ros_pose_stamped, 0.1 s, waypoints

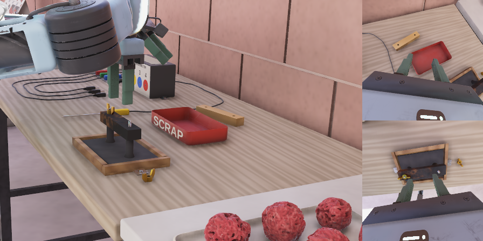R 459 -53 132, 1 0 -100, 41 -91 0, 50. L 581 187 171, 67 -21 -71, -30 -96 0, 50. Base. Camera 387 -1215 415, 16 95 -28, 99 -16 4
right_pose: {position: {x: 0.4585, y: -0.0528, z: 0.1319}, orientation: {x: -0.978, y: -0.210, z: -0.003, w: 0.001}}
right_gripper: {position: 0.0499}
left_pose: {position: {x: 0.5810, y: 0.1868, z: 0.1713}, orientation: {x: 0.914, y: -0.138, z: 0.377, w: 0.057}}
left_gripper: {position: 0.0499}
base: {forward: 0.0000, left: 0.0000, turn_left: 0.000}

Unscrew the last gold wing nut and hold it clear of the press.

right_pose: {position: {x: 0.4544, y: -0.0233, z: 0.1323}, orientation: {x: -0.987, y: -0.160, z: -0.001, w: 0.001}}
left_pose: {position: {x: 0.5809, y: 0.1872, z: 0.1716}, orientation: {x: 0.912, y: -0.142, z: 0.380, w: 0.062}}
